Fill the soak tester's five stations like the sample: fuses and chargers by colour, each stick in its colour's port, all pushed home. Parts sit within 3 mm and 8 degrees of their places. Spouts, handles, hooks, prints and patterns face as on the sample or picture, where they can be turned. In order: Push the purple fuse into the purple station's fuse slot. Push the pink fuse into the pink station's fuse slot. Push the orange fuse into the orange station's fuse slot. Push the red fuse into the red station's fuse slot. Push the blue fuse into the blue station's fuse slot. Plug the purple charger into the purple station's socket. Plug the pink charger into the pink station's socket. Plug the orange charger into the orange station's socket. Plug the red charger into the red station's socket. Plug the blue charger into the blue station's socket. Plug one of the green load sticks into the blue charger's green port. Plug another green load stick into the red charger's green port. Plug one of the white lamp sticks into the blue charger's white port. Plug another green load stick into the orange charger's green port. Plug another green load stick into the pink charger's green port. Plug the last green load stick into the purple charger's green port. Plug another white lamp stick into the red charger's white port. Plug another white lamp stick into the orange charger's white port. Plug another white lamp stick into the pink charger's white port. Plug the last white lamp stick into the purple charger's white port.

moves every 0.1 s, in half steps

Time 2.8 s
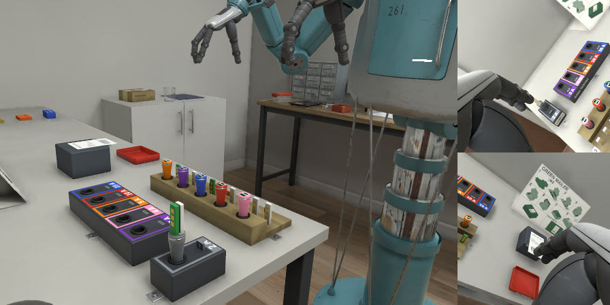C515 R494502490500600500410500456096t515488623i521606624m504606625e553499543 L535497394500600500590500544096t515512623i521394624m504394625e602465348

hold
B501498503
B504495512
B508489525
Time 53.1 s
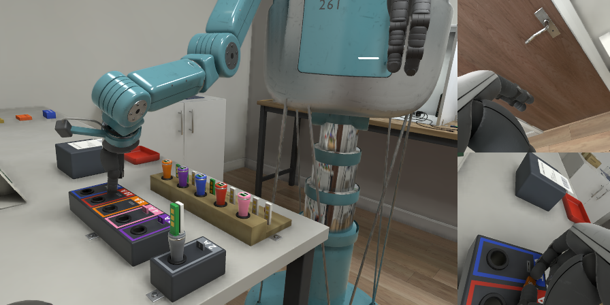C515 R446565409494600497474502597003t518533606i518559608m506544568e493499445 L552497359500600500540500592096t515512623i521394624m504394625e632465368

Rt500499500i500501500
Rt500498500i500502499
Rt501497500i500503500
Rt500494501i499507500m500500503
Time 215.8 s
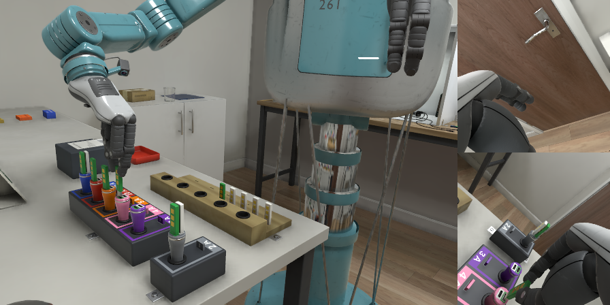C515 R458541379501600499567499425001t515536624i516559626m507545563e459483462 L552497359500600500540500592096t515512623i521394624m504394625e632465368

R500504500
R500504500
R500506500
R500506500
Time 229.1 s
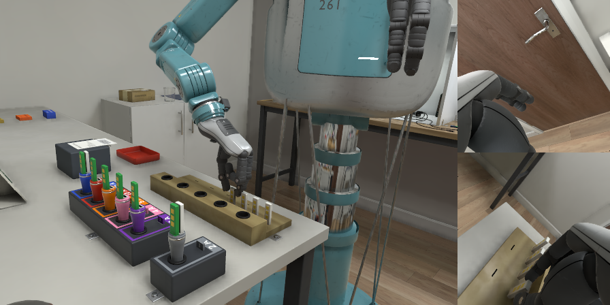C515 R505561409500600500568500427006t515531624i515561626m507544574e463494490 L552497359500600500540500592096t515512623i521394624m504394625e632465368

Rt500505500i501494500
Rt500501500i500498500
Rt500504499i501494498
R500500500t501509497i502490496m500500497
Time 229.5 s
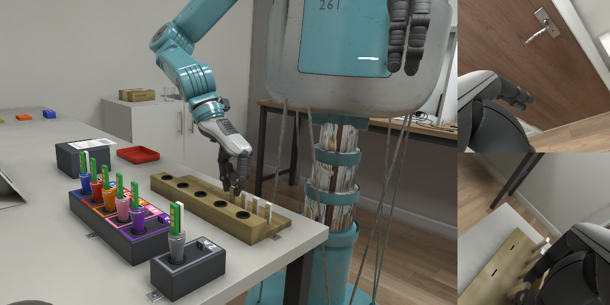C515 R505561409500600500568500427002t515534625i516558626m507544574e463494490 L552497359500600500540500592096t515512623i521394624m504394625e632465368

Rt501512496i502488496
Rm500500497
R500492500t501512496m500500497
R500480500i502488496m500500497
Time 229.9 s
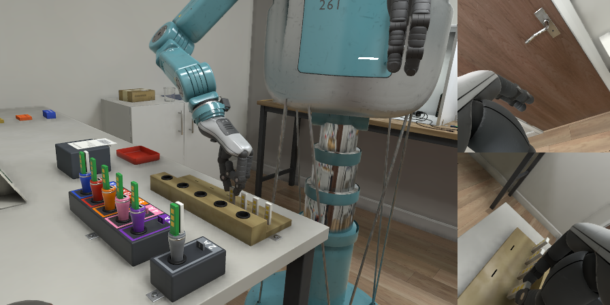C515 R505560409500600500568500427001t515535624i516557626m507544570e463494490 L552497359500600500540500592096t515512623i521394624m504394625e632465368

R500478500m500500497
R500486500
Rm500500497
hold
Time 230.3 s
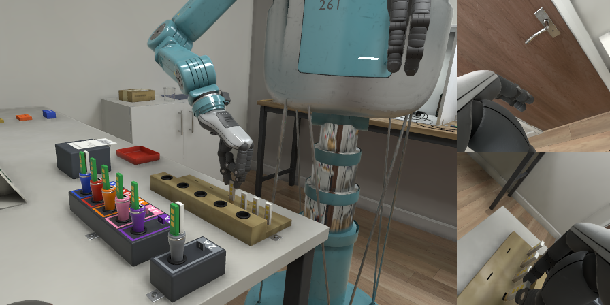C515 R505557410500600500568500427001t515535624i516558626m507544567e462493491 L552497359500600500540500592096t515512623i521394624m504394625e632465368

hold
R494472499m500500497
R485442496
R459424491
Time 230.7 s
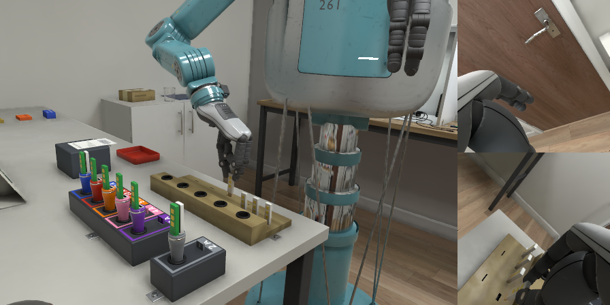C515 R503552409499600500568500427001t515535624i516558626m507544564e460491491 L552497359500600500540500592096t515512623i521394624m504394625e632465368

R433424487
R410438481500502500500
R399454480500504500500
R390470478502506499500
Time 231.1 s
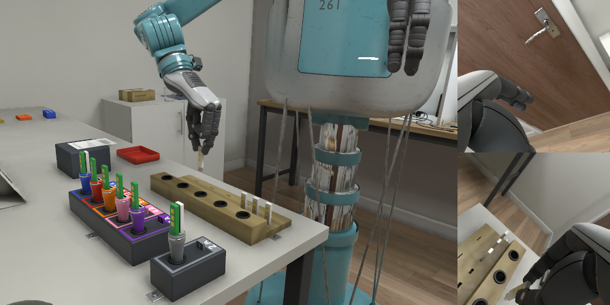C515 R486538406499600500567500426001t515535624i516558626m507544563e452481491 L552497359500600500540500592096t515512623i521394624m504394625e632465368

R388480478
R386490479500504500500
R389496480498504501500
R397500481498504501500
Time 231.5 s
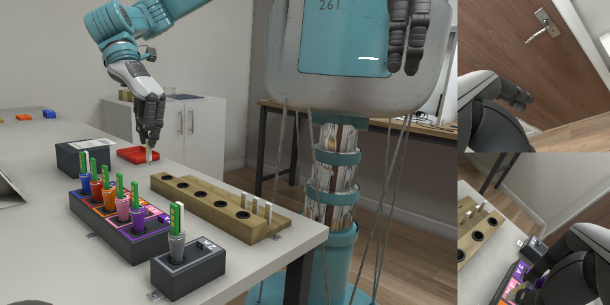C515 R462535401500600500565500424001t515535624i516558626m507544563e450478488 L552497359500600500540500592096t515512623i521394624m504394625e632465368

R410504481500504500500
R425506485500504500500
R442510488
R460512492
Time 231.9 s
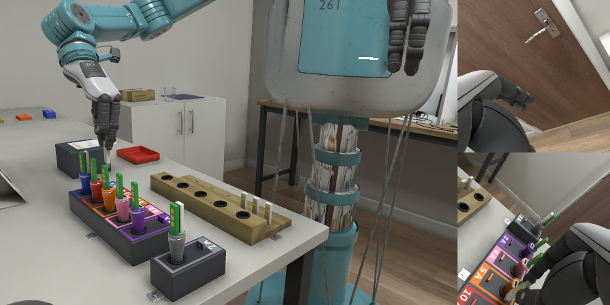C515 R446537398501600499563499423001t515535624i516558626m507544563e451478481 L552497359500600500540500592096t515512623i521394624m504394625e632465368

R479514495
R492518499
R497520500
R500514500
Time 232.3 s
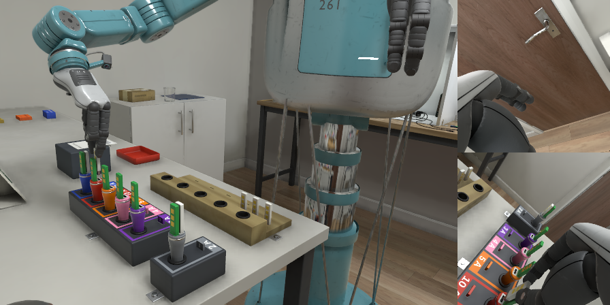C515 R443540397500600499563499423001t515535624i516558626m507544563e452479478 L552497359500600500540500592096t515512623i521394624m504394625e632465368

hold
hold
hold
R501502502500502500500
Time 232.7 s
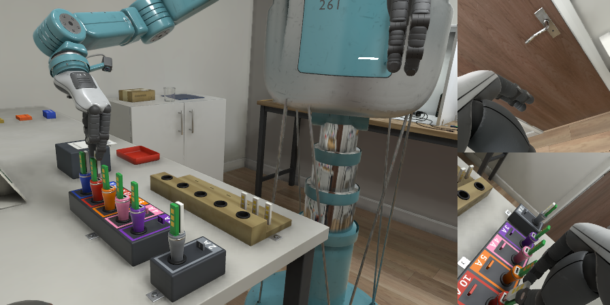C515 R443541397500600499563499423001t515535624i516558626m507544563e452480478 L552497359500600500540500592096t515512623i521394624m504394625e632465368

R501504502t502511497m500501500
R500504500
R500504500
R500506500
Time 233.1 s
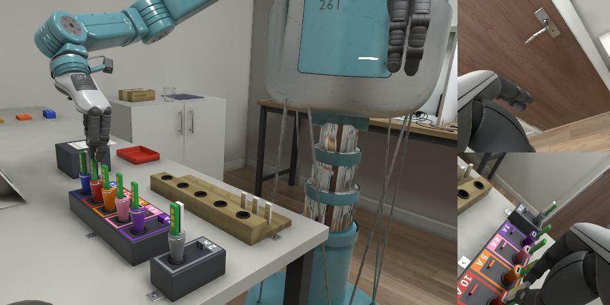C515 R443542397500600499563499422001t516535624i516557626m507545563e452480479 L552497359500600500540500592096t515512623i521394624m504394625e632465368

R500506500
R500506500
R500506500
R500506500
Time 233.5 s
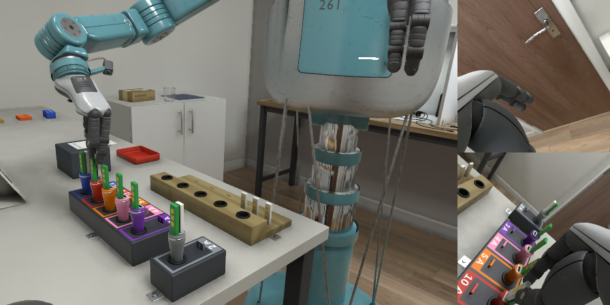C515 R443543397500600499563499422001t516535624i516557626m507545563e452480478 L552497359500600500540500592096t515512623i521394624m504394625e632465368

hold
hold
R501506502
R500510503499496498500t503519493i504480492m500500501
R496514505496494498500t504530486i506470484
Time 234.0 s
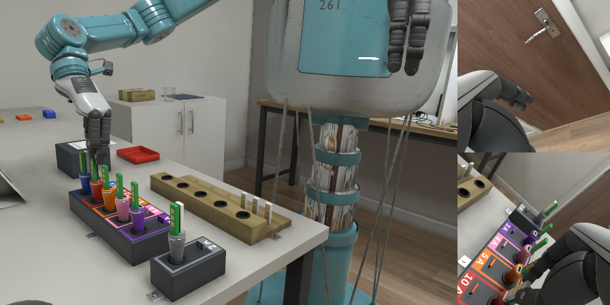C515 R443543397501600499563499423001t516535624i520557626m507545563e452481478 L552497359500600500540500592096t515512623i521394624m504394625e632465368

R496518505496496498500t504532484i503467481
R498524504499498498500t505532485i500467481m500500499
R498526504t509531485
R498528504t510532485i506468482
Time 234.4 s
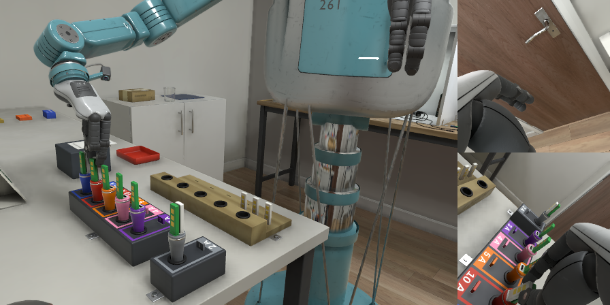C515 R443545398502600496565496424000t512536624i516556625m507545563e453482477 L552497359500600500540500592096t515512623i521394624m504394625e632465368

R498522504
R499522506t507532484
hold
hold
R500514503503502500500t508529487i506470484
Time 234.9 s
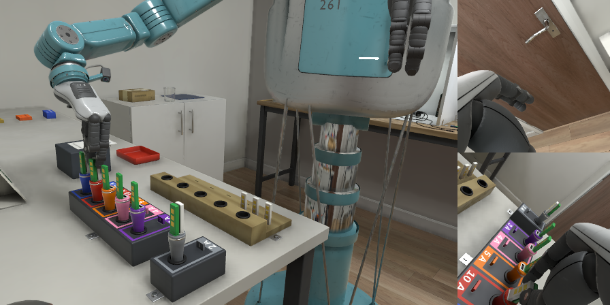C515 R443545398502600496565496424000t511537623i516556625m507545563e453482477 L552497359500600500540500592096t515512623i521394624m504394625e632465368

R501510502503506500500t507524490i505475488
R502506499503510500500t507521492i504478490
R502504499502512499500t506519494i503481492
R500504500500508500500t506517495i503483493
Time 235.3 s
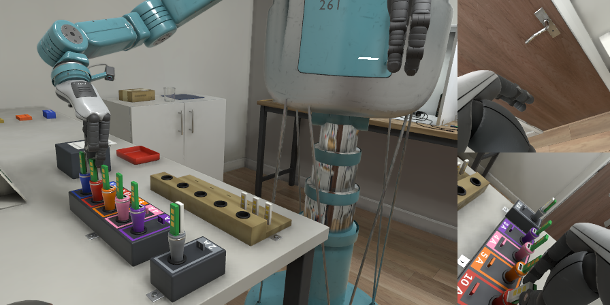C515 R443545397502600497559496420000t510535624i516556625m507545563e453482479 L552497359500600500540500592096t515512623i521394624m504394625e632465368

Rt506516495i503484494
Ri503485494
Rt506515495i503486494
Ri502486495
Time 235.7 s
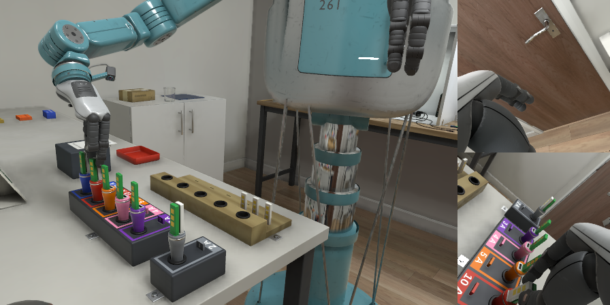C515 R443545397501600497559496419000t511535624i517556625m507545563e453482480 L552497359500600500540500592096t515512623i521394624m504394625e632465368

R501506502500506500500t505514496i501487495
R501506502500514500500
R502506503500522500500
R501506504500524500500t505513496
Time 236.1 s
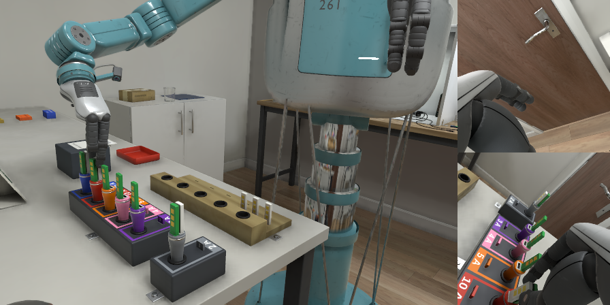C515 R444545398501600496550496413000t510535624i516556625m507545563e453482483 L552497359500600500540500592096t515512623i521394624m504394625e632465368

R500506503500520500500
Rt506513496
hold
hold
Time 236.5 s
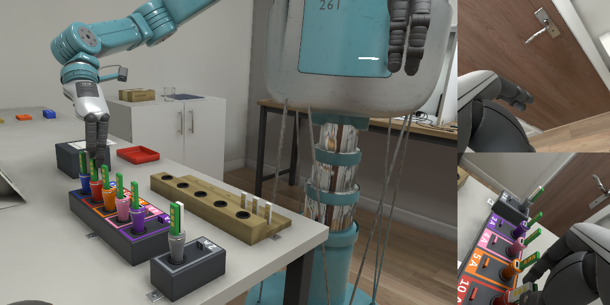C515 R444545398501600496544496410000t510535624i516556625m507545563e452481485 L552497359500600500540500592096t515512623i521394624m504394625e632465368

R501506502502510499500
R501506502502520499500
R498506501500524500500
R498506501500524500500
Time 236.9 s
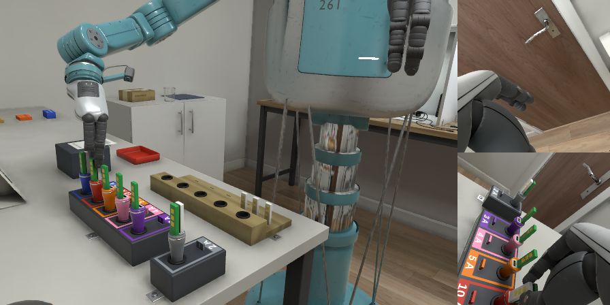C515 R444545398501600496534496406000t510535624i516556625m507545563e452481487 L552497359500600500540500592096t515512623i521394624m504394625e632465368

R501506502500516500500
hold
R498506501
Rt508514496i502488496
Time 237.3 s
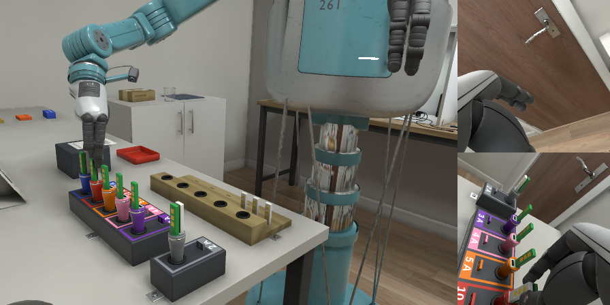C515 R444545398500600496528496404000t510535624i516556625m507545563e452481489 L552497359500600500540500592096t515512623i521394624m504394625e632465368

hold
Rt506512496i501489496
Rt502505499i500495499
R500504503t499500500i499500500
